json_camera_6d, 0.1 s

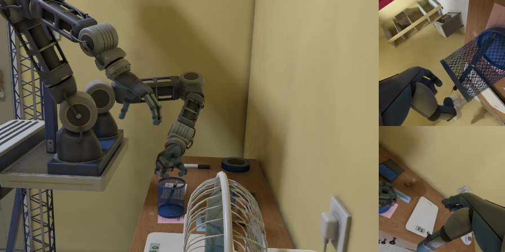R -125 -21 987, -4 97 25, 95 11 -28, 81, tips 13 -10 103, 18 89 104, 3 90 105, -11 90 102. L -41 145 1123, 44 54 -72, 87 -5 50, 18, tips 14 -18 91, 14 -60 91, 5 -36 60, -8 -34 53. Camera 1350, 4 -97 -25
{"right": {"position": [-0.125, -0.021, 0.987], "rotation": [0.303, -0.229, 0.925, 0.952, 0.113, -0.284], "gripper": 0.081, "thumb": [0.013, -0.010, 0.103], "index": [0.018, 0.089, 0.104], "middle": [0.003, 0.090, 0.105], "ring": [-0.011, 0.090, 0.102]}, "left": {"position": [-0.041, 0.145, 1.123], "rotation": [-0.229, 0.843, 0.486, 0.867, -0.049, 0.495], "gripper": 0.018, "thumb": [0.014, -0.018, 0.091], "index": [0.014, -0.060, 0.091], "middle": [0.005, -0.036, 0.060], "ring": [-0.008, -0.034, 0.053]}}

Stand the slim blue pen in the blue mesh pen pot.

{"right": {"position": [-0.125, -0.021, 0.987], "rotation": [0.303, -0.229, 0.925, 0.952, 0.113, -0.284], "gripper": 0.081, "thumb": [0.013, -0.010, 0.103], "index": [0.018, 0.089, 0.104], "middle": [0.003, 0.090, 0.105], "ring": [-0.011, 0.090, 0.102]}, "left": {"position": [-0.045, 0.124, 1.127], "rotation": [-0.230, 0.843, 0.486, 0.867, -0.049, 0.496], "gripper": 0.018, "thumb": [0.013, -0.017, 0.090], "index": [0.014, -0.060, 0.091], "middle": [0.005, -0.036, 0.062], "ring": [-0.008, -0.034, 0.055]}}
